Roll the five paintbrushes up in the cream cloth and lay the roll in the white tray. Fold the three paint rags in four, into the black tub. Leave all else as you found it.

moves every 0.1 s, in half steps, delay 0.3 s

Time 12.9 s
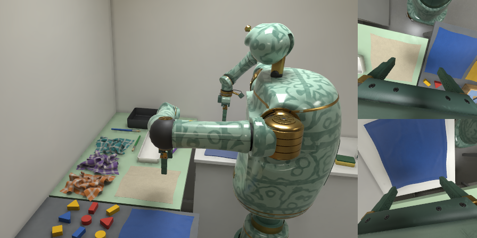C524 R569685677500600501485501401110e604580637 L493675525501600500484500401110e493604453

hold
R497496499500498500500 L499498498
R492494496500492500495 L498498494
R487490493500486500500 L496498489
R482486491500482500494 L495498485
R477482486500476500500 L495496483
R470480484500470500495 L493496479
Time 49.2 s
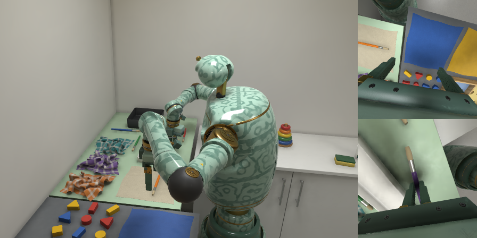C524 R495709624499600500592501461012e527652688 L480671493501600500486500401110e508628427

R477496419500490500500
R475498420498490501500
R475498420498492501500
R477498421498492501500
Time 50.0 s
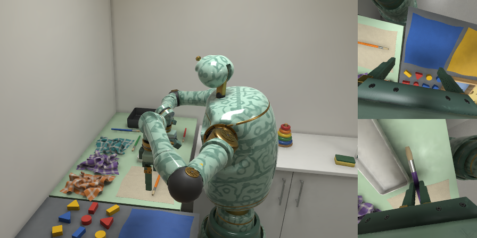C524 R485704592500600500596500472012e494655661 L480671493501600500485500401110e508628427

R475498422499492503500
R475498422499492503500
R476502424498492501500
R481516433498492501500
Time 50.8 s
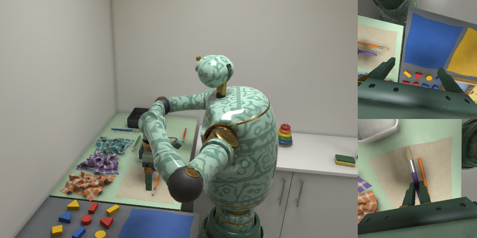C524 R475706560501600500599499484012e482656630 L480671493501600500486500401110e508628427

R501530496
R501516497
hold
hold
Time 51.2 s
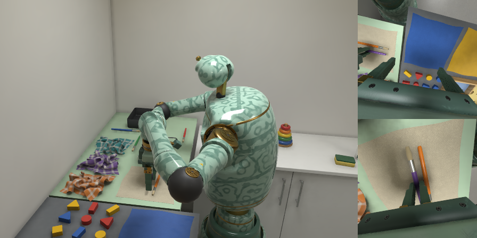C524 R474714556501600500599499485012e482660627 L480671493501600500485500401110e508628427

hold
R501500502
R500504500
R500506500
R500506500
R500506500
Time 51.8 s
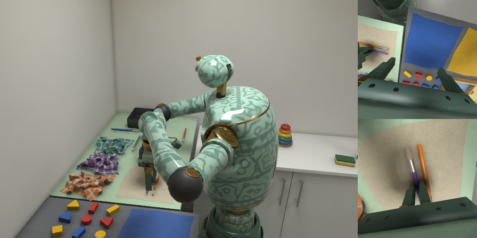C524 R474716556500600500599500485012e483662627 L480671493501600500486500401110e508628427

R500506500
R502506499
R503506501
R500498500
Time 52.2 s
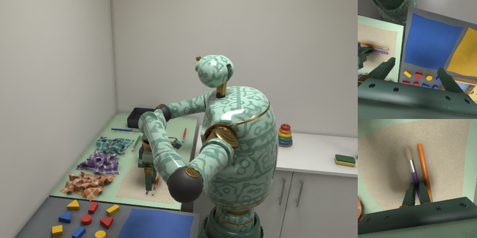C524 R474718556500600500599500485012e483662627 L480671493501600500486500401110e508628427

hold
R502500499
hold
hold
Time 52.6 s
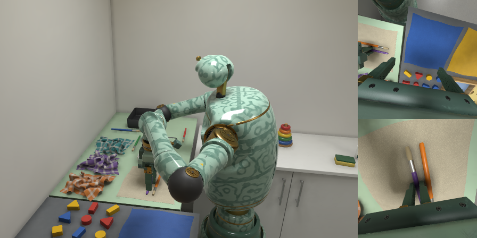C524 R474718556500600500599500485012e483663627 L480671493501600500486500401110e508628427

hold
R501500502500500500510
R501500502500500500505
hold
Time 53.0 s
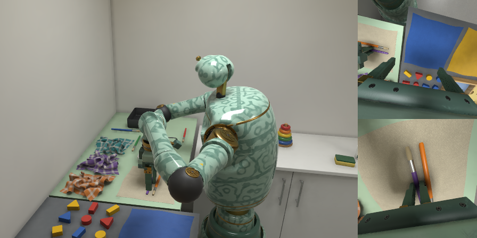C524 R474718556500600500599500485012e483663627 L480671493501600500485500401110e508628427

hold
hold
hold
R502486499500500500495
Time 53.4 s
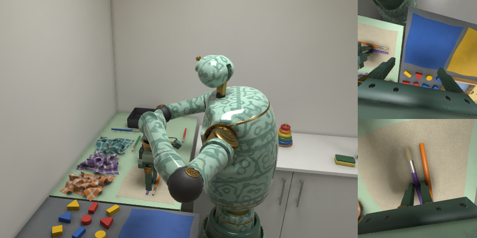C524 R474718556500600500599500485017e483663627 L480671493501600500485500401110e508628427

R502470499
R500454500500500500497
R501446504500500500505
R505442517
R507446536500500500507
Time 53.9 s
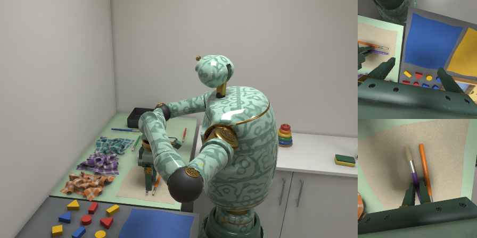C524 R474714556500600500599500485013e483661627 L480671493501600500485500401110e508628427

R512464559
R517486581500500500508
R520496590
R521498592502500499506
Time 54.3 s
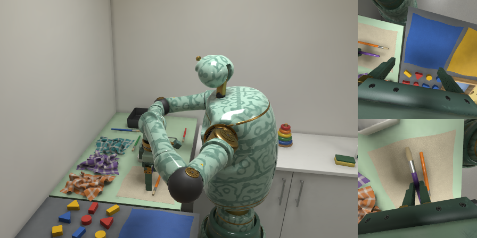C524 R475703561500600499599500485012e481654631 L480671493501600500485500401110e508628427

R519500593
R519500595
R519500595
R521500592502500499503
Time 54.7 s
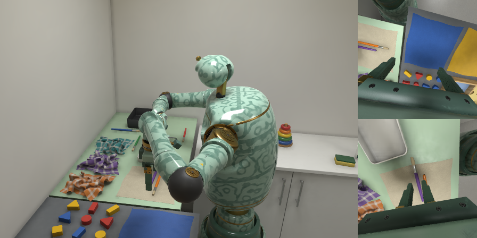C524 R479702579500600499599500485023e486653648 L480671493501600500485500401110e508628426

R521502594
R521502592
R519500595
R519500593499500498503
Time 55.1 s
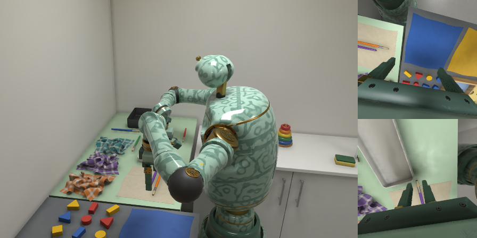C524 R483702601499600500599501485026e501651671 L480671493501600500485500401110e508628426

R519500593
R521500592
R523500593
R525500593503498501503
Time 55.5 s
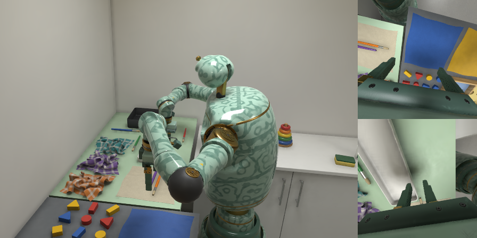C524 R487702619500600499599500485029e515649682 L480671493501600500485500401110e508628426

R531498587
R539498584502498499500
R545500584
R545500584500498500500
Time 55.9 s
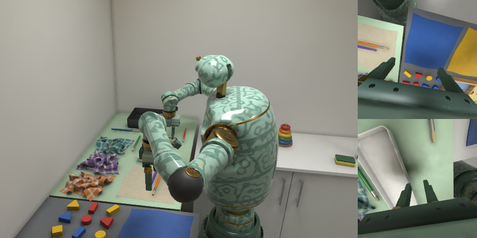C524 R491702638499600500599500486032e535645692 L480671493501600500485500401110e508628426

R547500582500496500500
R547500582502496499503
R547500582
R544502579500498500500e579482484
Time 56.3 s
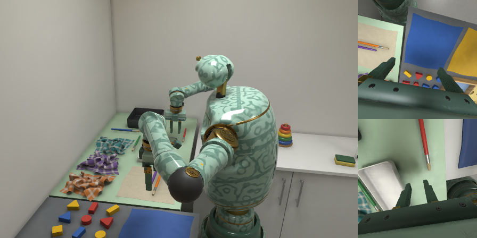C524 R500702656500600499599500488032e557640696 L480671493501600500486500401110e508628426

R538516568
R529532552
R518548530
R508554512
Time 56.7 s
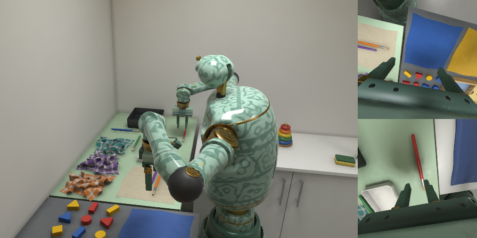C524 R510703672499600499599501490035e576634693 L480671493501600500485500401110e508628426

R503546503
R500534500
R500518500
hold
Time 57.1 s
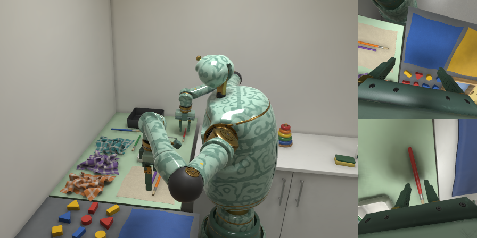C524 R513714678500600500599500490035e579634692 L480671493501600500486500401110e508628426

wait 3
R500500500
R500504500
R500506500
R502506499
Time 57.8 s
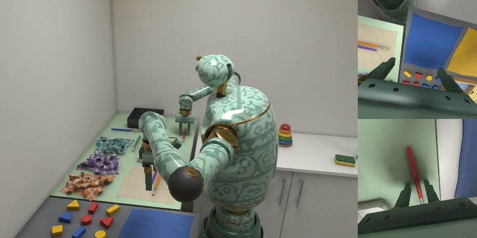C524 R513716678500600500599500490035e578634693 L480671493501600500485500401110e508628427

R502506499
R502506499
R500508500
R500508500
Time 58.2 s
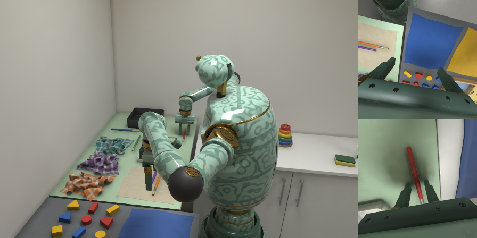C524 R513717678500600500599500490035e578634693 L480671493501600500485500401110e508628427

R500500500
hold
hold
hold
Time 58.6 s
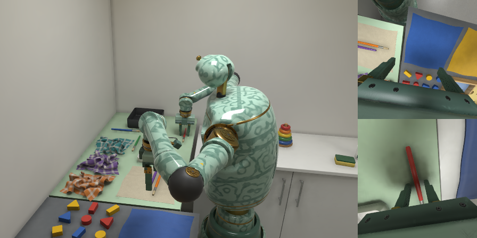C524 R513718678500600500599500490035e577635693 L480671493500600500485500401110e508628427

hold
hold
R500498500
hold
hold
R502498499
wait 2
R500500500500498500495
hold
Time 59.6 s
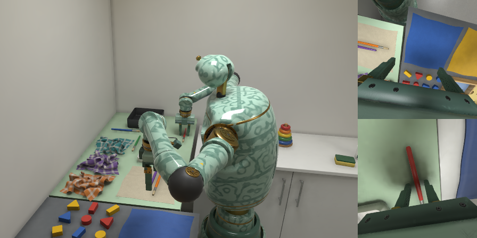C524 R513718678500600500599500490035e578635693 L480671493501600500485500401110e508628427

R499498498500500500495
hold
R500500500500500500495
hold
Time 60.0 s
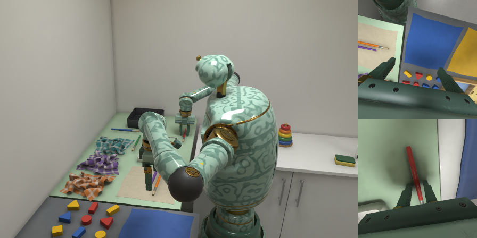C524 R513718678500600500600500491030e578635693 L480671493501600500485500401110e508628427

R502500499500500500495
hold
R500498500500500500495
hold
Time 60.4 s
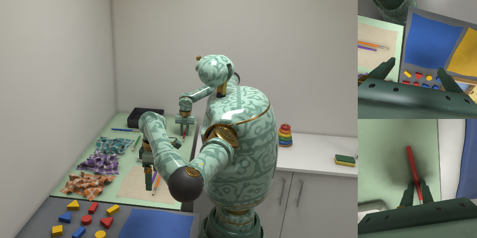C524 R513718678500600500600500490015e577635693 L480671493501600500485500401110e508628427

R500500500500500500497
hold
R502500499500500500497
R502498499500500500497
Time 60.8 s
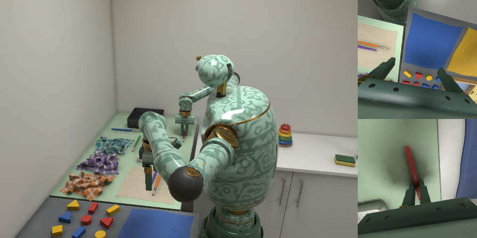C524 R513718678500600500600500490012e577635693 L480671493501600500485500401110e508628427

R502498499500500500497
R500500500500500500497
R500500500500500500497
R500498500500500500497
R500486500500500500497
R498472501500500500497
R496456499500500500497
R494446494500500500497
R485446480500502500497
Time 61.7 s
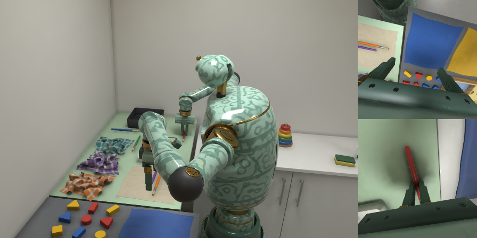C524 R513717678500600500600500490012e578634693 L480671493501600500485500401110e508628427

R475454460500502500497
R464470440500502500497
R460486425500502500505
R457496415500502500500
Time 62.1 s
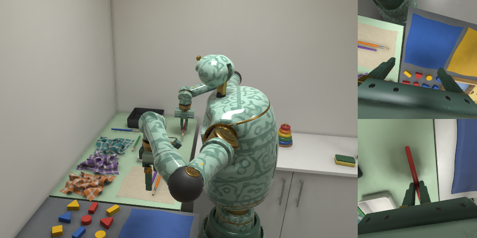C524 R511707676500600500599500490012e579633692 L480671493500600500485500401110e508628427

R456498413500504500500
R456496413
R456496413500502500500
R458496413500502500500e391522488
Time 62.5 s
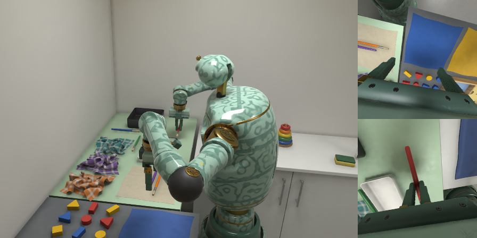C524 R503703661500600500599500488012e566637695 L480671493501600500486500401110e508628427

R462498411500504500500
R469498409
R477500407
R483500405
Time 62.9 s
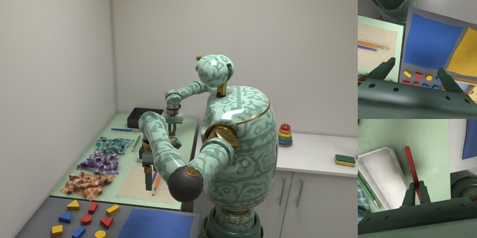C524 R494703643500600501599500486012e544643694 L480671493500600500486500401110e508628427

R484500402
R484500402
R487500406
R487500406
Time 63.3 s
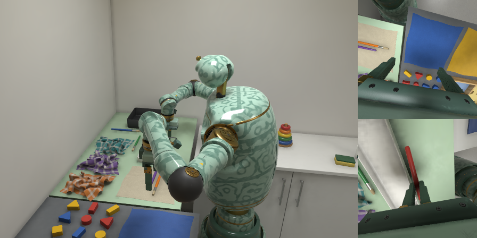C524 R488703621500600501599500485012e517649684 L480671493500600500485500401110e508628427

R486500404
R485500404e432508419
R485500404e440506416
R486500404e445506412
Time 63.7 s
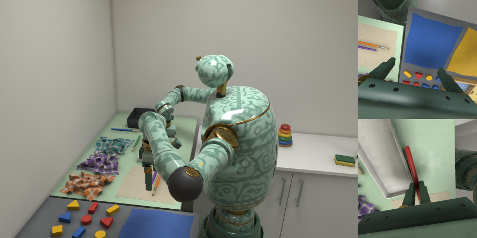C524 R485703604500600501599500485012e503652672 L480671493500600500485500401110e508628427

R486502404
R485500406
R485502406
R487510412
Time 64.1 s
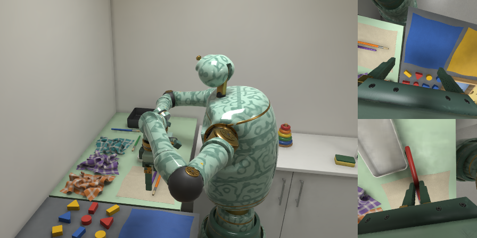C524 R482703583501600501599500485012e489654654 L480671493501600500486500401110e508628427

R488520422
R491534446
R495542470
R496540487
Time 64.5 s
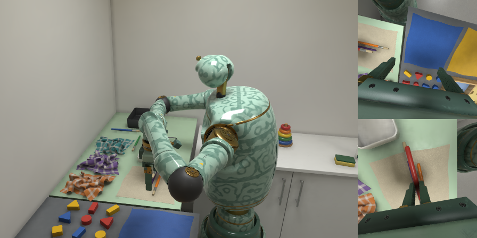C524 R478705562501600501599500485012e482656631 L480671493501600500486500401110e508628427

R498532494
R499520496
hold
hold
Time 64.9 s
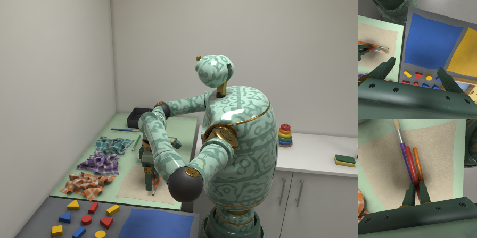C524 R477713555501600501599500485012e483661626 L480671493501600500485500401110e508628427

hold
hold
R503498501500500500516
hold
hold
